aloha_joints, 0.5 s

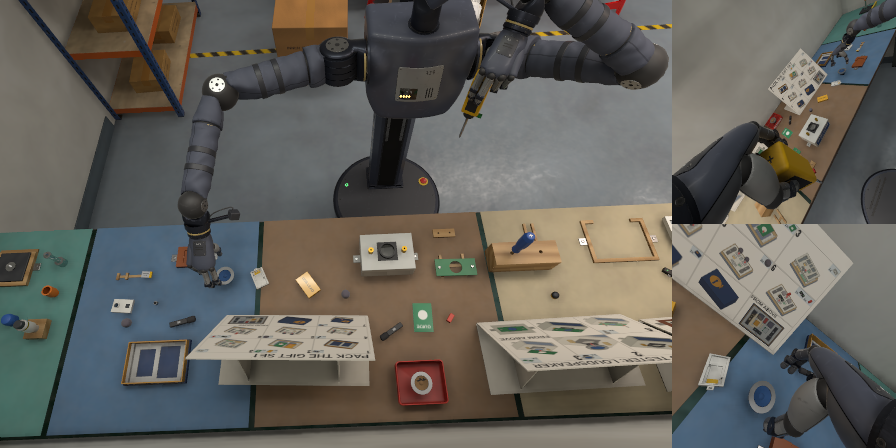R joints 96 77 -114 68 107 -37 -14, 558 -600 899, 0 0 -100, 100 -2 0, 74, tips 15 2 124, 24 92 125, 6 91 125, -10 40 66, -22 39 60. L joints 120 43 -50 129 115 -101 69, 277 100 1264, -2 -4 -100, -87 50 -1, 36, tips 14 -20 124, 24 -70 125, 7 -71 125, -10 -43 56, -22 -42 51. Torso joints 679. Base. Camera 934 -242 1961, -43 -1 -91, 4 100 -3
[2.099, 0.746, -0.866, 2.259, 2.001, -1.758, 1.207, 0.37, 0.014, -0.020, 0.124, 0.024, -0.070, 0.125, 0.007, -0.071, 0.125, -0.010, -0.043, 0.056, -0.022, -0.042, 0.051, 1.676, 1.342, -1.997, 1.195, 1.872, -0.648, -0.247, 0.77, 0.015, 0.002, 0.124, 0.024, 0.092, 0.125, 0.006, 0.091, 0.125, -0.010, 0.040, 0.066, -0.022, 0.039, 0.060, 0.679, 0.000, 0.000, 0.000]

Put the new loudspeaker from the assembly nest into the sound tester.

[2.101, 0.745, -0.865, 2.256, 2.002, -1.760, 1.207, 0.22, 0.017, -0.055, 0.112, 0.022, -0.052, 0.120, 0.006, -0.052, 0.117, -0.010, -0.043, 0.055, -0.022, -0.042, 0.051, 1.623, 1.327, -1.989, 1.173, 1.916, -0.611, -0.291, 0.77, 0.015, 0.002, 0.124, 0.024, 0.092, 0.125, 0.006, 0.092, 0.125, -0.010, 0.040, 0.065, -0.021, 0.040, 0.059, 0.679, 0.000, 0.000, 0.000]
